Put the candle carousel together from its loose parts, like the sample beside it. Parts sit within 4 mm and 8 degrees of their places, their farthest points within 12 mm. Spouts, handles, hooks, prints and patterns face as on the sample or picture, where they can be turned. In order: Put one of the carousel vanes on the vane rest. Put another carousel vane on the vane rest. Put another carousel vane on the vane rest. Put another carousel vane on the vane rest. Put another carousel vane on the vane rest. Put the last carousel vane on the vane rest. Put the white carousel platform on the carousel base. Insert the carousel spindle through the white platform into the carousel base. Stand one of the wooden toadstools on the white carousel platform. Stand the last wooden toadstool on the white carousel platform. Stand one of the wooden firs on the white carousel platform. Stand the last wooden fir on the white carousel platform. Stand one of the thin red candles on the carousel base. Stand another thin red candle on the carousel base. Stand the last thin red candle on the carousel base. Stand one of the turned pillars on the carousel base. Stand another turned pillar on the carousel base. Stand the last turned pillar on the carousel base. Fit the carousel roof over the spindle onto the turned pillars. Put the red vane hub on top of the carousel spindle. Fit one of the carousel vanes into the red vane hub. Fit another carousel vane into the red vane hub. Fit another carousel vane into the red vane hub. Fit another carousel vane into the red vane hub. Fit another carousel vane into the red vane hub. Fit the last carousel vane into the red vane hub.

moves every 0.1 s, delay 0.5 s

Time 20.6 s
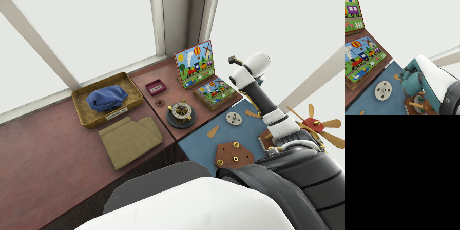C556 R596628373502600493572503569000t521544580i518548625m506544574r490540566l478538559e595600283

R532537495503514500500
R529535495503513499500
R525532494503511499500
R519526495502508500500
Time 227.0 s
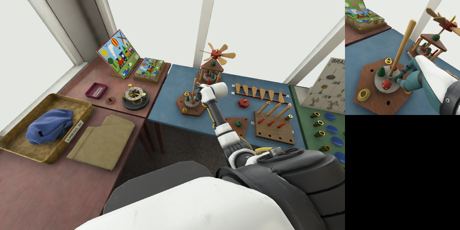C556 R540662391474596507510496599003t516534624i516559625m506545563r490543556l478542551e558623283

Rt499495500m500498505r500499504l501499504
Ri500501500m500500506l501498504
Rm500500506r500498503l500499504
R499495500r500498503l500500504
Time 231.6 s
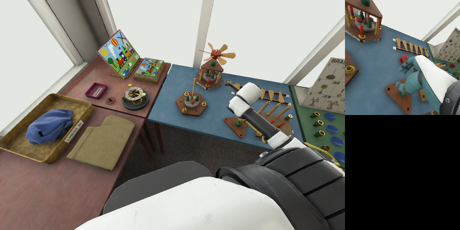C556 R589649364491600505570503571034t515523624i524572625m506572625r490540565l479539559e600602267

R543507490500516496500t500499500i500499500r500500501
R538508495501513497500t500502500i500498499r500500501
R529507498501509498500t500498501i501500500
R518506499501505499500i500501500
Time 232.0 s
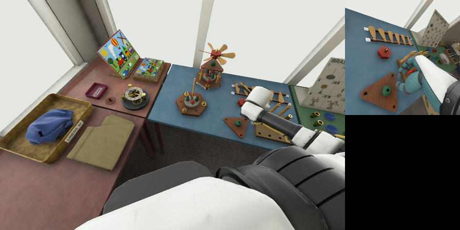C556 R609652355499600501588500548029t515526624i524570625m506570625r490540566l479539559e611584266

R511504500501503499500t500498500i500501500
R506501500501502499500
hold
R500498500
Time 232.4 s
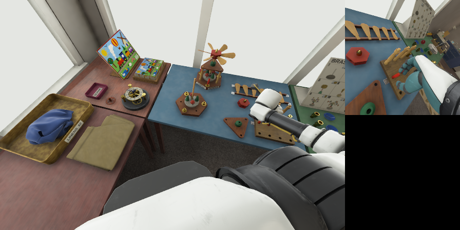C556 R627656351504600500596496528026t515527624i524568625m506568625r490540566l478539559e613581267

hold
hold
hold
hold
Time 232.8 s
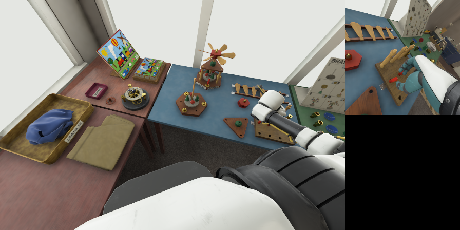C556 R632658351505600502597495523028t515525624i524569625m506568625r490540566l478539559e611586266

hold
R498498500
hold
hold
R499498500
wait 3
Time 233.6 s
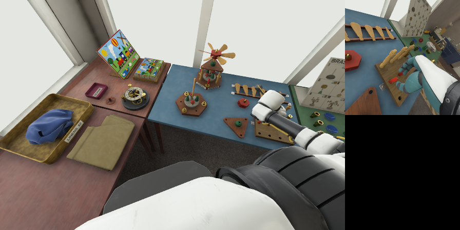C556 R632658351505600502597495523028t515525624i524569625m506568625r490540566l478539559e610586266

hold
hold
R499508500
R499517500499501499500
R498520499
R498516500500500500500
R499508499
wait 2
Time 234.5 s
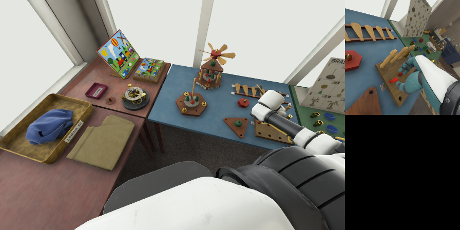C556 R632661351505600501597495523028t515525624i524569625m506568625r490540566l478539559e606593266

R499498500t500504500i500496500m500496500
hold
Rt500504500i500496500m500496500
Rt500504500i500496500m500496500
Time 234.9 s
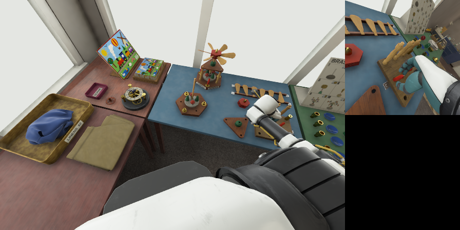C556 R632667351505600501597495523028t515525624i524569625m506568625r490540566l478539559e603599265

Ri500496500m500496500
Rt500503500i500496500m500496500
Rt500503500i500496500m500496500
Rt500504500i500496500m500496500
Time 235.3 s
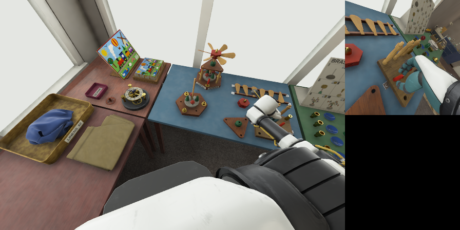C556 R632667351505600501597495523022t515528624i524565625m506565625r490540566l478539559e603599265

Rt500504500i500496500m500496500
Rt500504500i500496500m500496500
Rt500499500i500495500m500495500
Rt500504499i499498499m500499499
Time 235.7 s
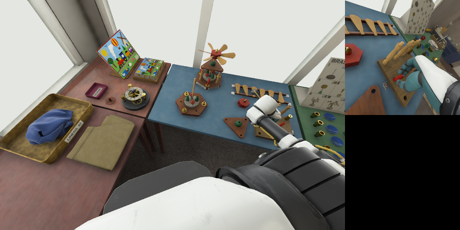C556 R632667351505600501597495523014t515532624i524561625m506561625r490540566l478539559e603599265

Rt501513495i498496497m500496497r500500497l501500498
Rt502522492i498494497m500494496
R499498500t502521492i498492497m500492496r500500497l501501497
R499492500t502519493i498490497m499491496r500500497
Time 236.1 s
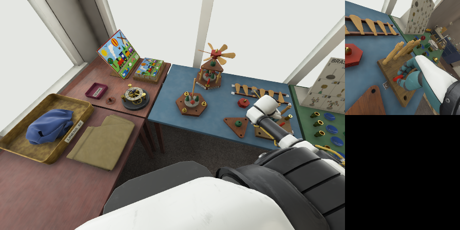C556 R632667351505600501597495523007t515535625i524557626m506557625r490540566l478539559e603599265

R499486500r500500497l500500498
R500484500i498490496m499491495r500500497l500500498
R499485500r500500497l500500498
hold
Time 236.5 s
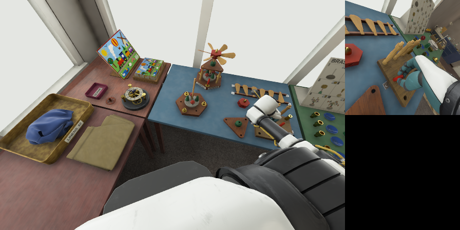C556 R632667351505600501597495523004t515537624i523556625m506556625r490540564l479539558e603599265

R499495500m500492496r500501497l500501498
hold
hold
R487491508500499500500t501518493r499501499l500501498
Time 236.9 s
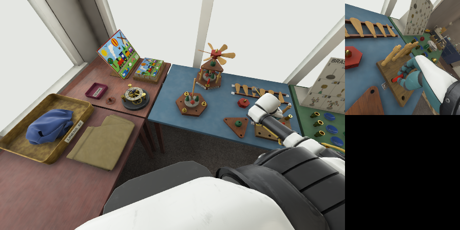C556 R632663351505600501597495523003t515537624i523556625m505555625r490540561l479540555e606594265

R474484517499498499500
R463481523499497500500
R458482526499496500500r500502499
R456484528499496500500
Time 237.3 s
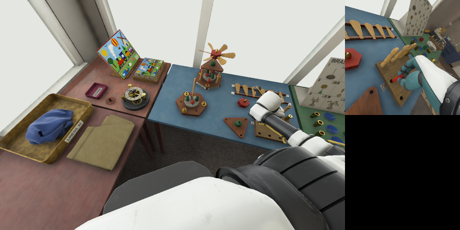C556 R632661351505600501597495523004t515537624i523556625m506555624r490541557l478541552e608591266

R456485528499496501500
R455486527499496501500
R456486527499496501500
R456487527498497501500
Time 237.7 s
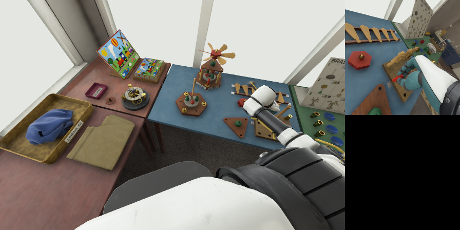C556 R623656357505600500597495525004t515537624i523556625m506555624r490541557l478542551e602598270

R456487526498497501500
R454487527499496501500
R454487526499496500500
R455487526498496500500
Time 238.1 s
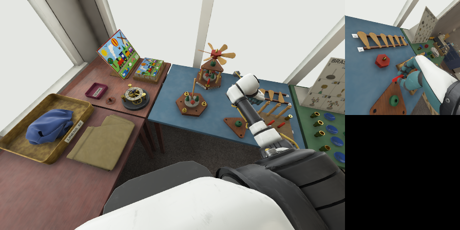C556 R604649369504600499595496531004t515537624i523556625m506555624r490543556l478542551e584611281

R455487525498495501500
R454487525499495501500
R454488524499495500500
R454490523499495499500
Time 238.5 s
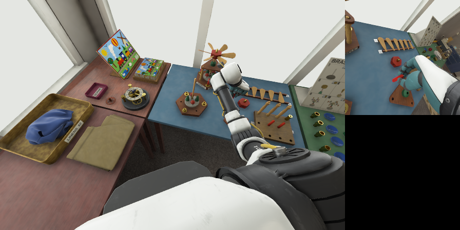C556 R586644381503600496593499536003t515537624i523556625m506555624r490543556l478542550e563615294

R453492522499495500500
R452495521500494500500
R452499520501493500500
R452508518503492500500
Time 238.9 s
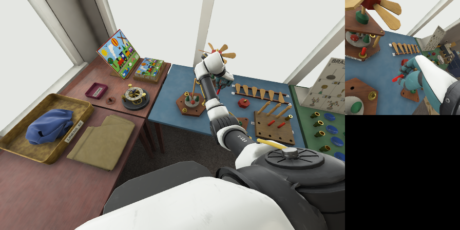C556 R566639393502600494590501543003t515537624i523556625m506555624r490543556l478542550e544610306

R455516514505492500500
R464527508506492501500
R476533503506492502500
R487531499506494502500
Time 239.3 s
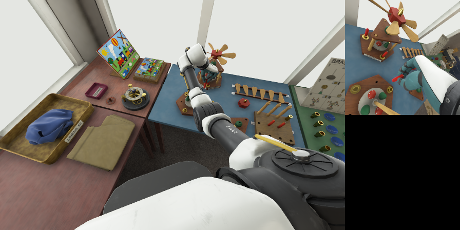C556 R544637404504600492586501551003t515537624i523556625m506555624r490543556l478542550e525598316

R494523498505496502500
R497515497
R498509497502499501500
R499504498
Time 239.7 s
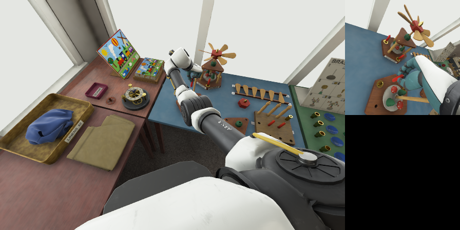C556 R529644410504600498580498560003t515537624i523556625m506555624r490543556l478542550e519596316

hold
Rt500518493
hold
hold
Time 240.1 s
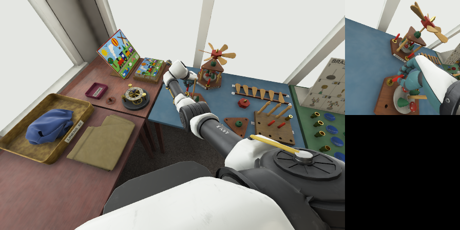C556 R524656410502600504576496565003t515537624i523556625m506555624r490543556l478542550e518600312

hold
hold
R500498497
hold
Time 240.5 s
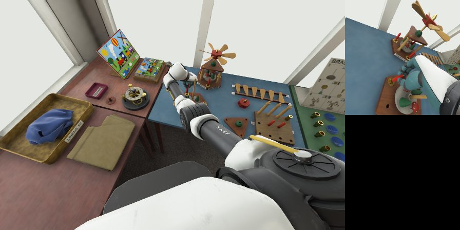C556 R524657410501600505576496565003t515537624i523556625m506555624r490543556l478542550e518601312

R500498498
hold
hold
R499502500500500499500
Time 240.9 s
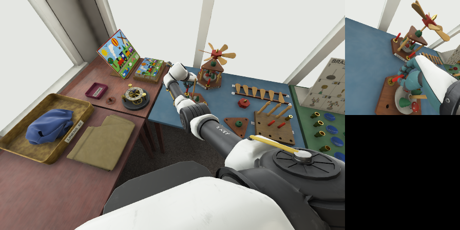C556 R524657410501600505576496565003t514537624i523556625m506556625r490543556l478542550e518601312

R498505500499500498500
R498507499
R498507499
hold
hold
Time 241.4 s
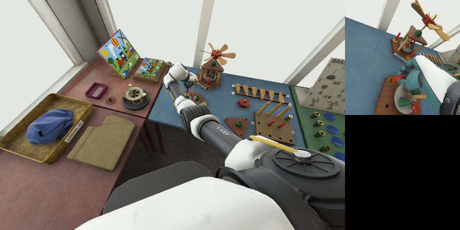C556 R525657410501600505576496565003t514537624i523556625m506556625r490543556l478542550e519601312

R500500498
hold
hold
hold
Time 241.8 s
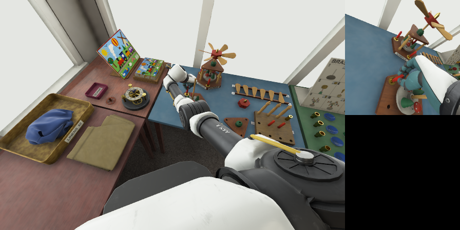C556 R524660411503600504576495565003t514538624i523556625m506556625r490543556l478542550e518598314

R499506497
R499512496
R499510496
hold
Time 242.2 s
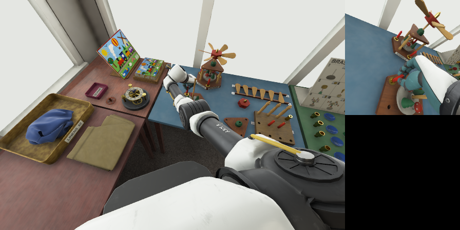C556 R524660411503600504576495565003t514538624i523556625m506556625r490543556l478542550e518598314

hold
Rt502517493
hold
hold
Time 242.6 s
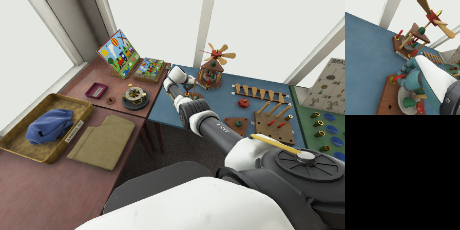C556 R524662411503600505576495565003t514538624i523556625m506556624r490543556l478542550e517598314

R500501498
R499498499t502513495i499493497m500494497
R499497499t500504499i500498499m500498499
Rt500499500i500501500m500501500
Rt500497500i500503500m500503500
Rt500495500i500505500m500505500
Rt500489500i500511500m500512500r500498504l500498504
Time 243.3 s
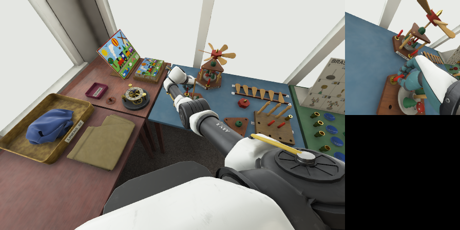C556 R524662411503600504576495565004t514537623i523556625m506556624r490543556l478542550e517597315

Rt501492501i500511501r500499503l500499503
Ri500506501m500506501r500498507l501498506
Rr500500504l501499503
Rr500500504l500500502
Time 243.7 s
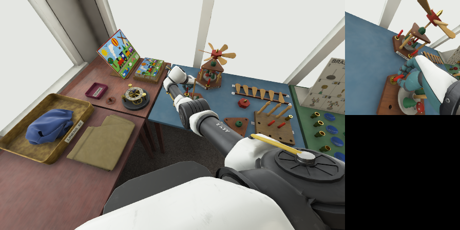C556 R524662410503600504576495565009t514535624i524558625m506558624r490543556l478542550e517597314

R500496498m501500500r500500502l500500502
R500488498r500500502l501499502
R500479498l501499503
R499477499r500499501
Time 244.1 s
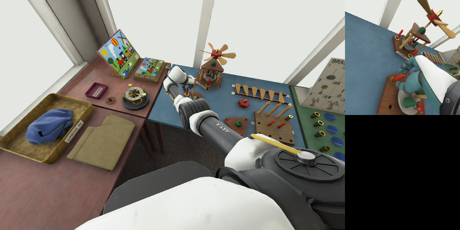C556 R524662410503600504576495565028t515526624i524569626m506569625r490541562l479539556e517597314

R499480499r500499501
R499487499r500499501
hold
hold
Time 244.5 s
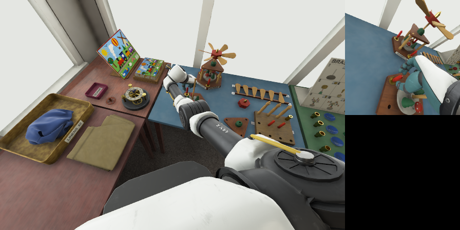C556 R524659410503600504576495565028t515526624i524568626m507568625r490541564l479539558e518598313

hold
hold
hold
hold
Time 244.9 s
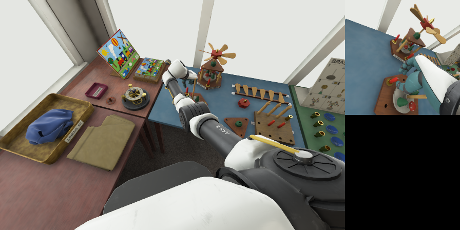C556 R524653410503600504576495565028t515526624i524568626m507569625r490540566l479539560e518600313

R504482498498503498500
R510467497496506497500
R521460493495508498500
R532465487494510499500
R541474483495510500500
R546483480497510500500
R548492477498509500500
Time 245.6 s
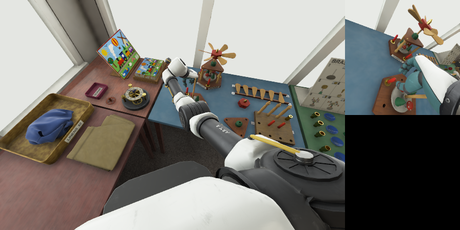C556 R525649410505600502578495563028t515526624i524568626m507569625r490540566l479539560e518599313

R548496476499508500500
R547500475500507500500
R546502474501507500500
R546504473501507500500
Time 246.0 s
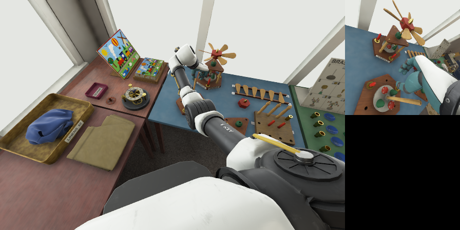C556 R540636405505600494586499552028t515526624i524568626m507569625r490540566l479539560e523599315

R546505473501507500500
R546506473501506500500
R545506473501506499500
R545506473501506499500
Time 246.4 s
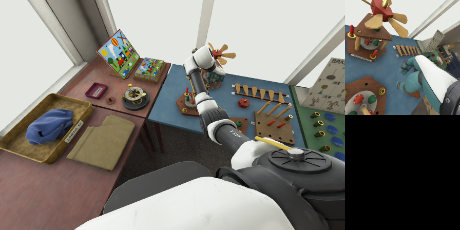C556 R563636393504600494592499540028t515526624i524568626m507569625r490540566l479539560e541609308

R544506472501506499500
R544506472501506499500
R544506472501506498500
R544506473501506498500
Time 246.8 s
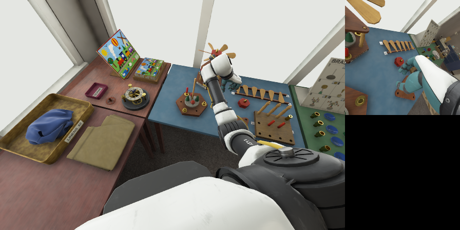C556 R580639383503600495595499533028t515526624i524568626m507569625r490540566l479539560e554613301

R544507474500506499500
R545507474500506499500
R545508474500505498500
R544509475501505498500
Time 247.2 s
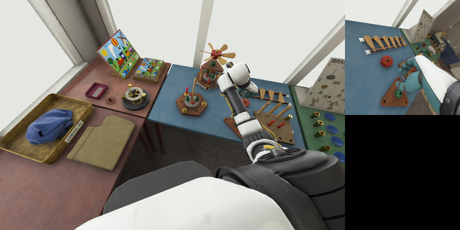C556 R599643372504600496597497524028t515526624i524568626m507569625r490540566l479539560e574613289

R544510476501505499500
R542512479501505500500
R538513482502504500500
R529513486502502501500
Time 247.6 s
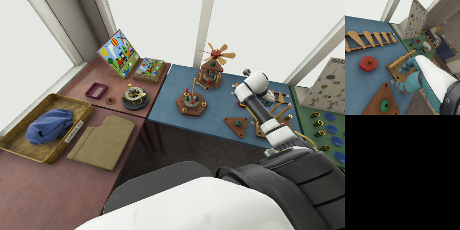C556 R621647359506600496599494515028t515526624i524568626m507569625r490540566l479539560e598600275

R519510489502501501500
R511507493
R507504495501501500500
R502502497
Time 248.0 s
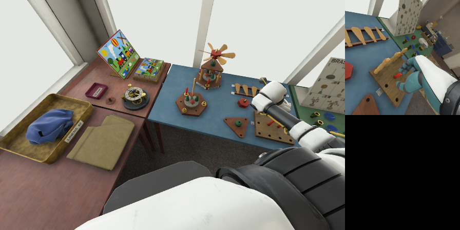C556 R639653351507600498600494508028t515526624i524568626m507569625r490540566l479539560e610586270

hold
hold
hold
hold
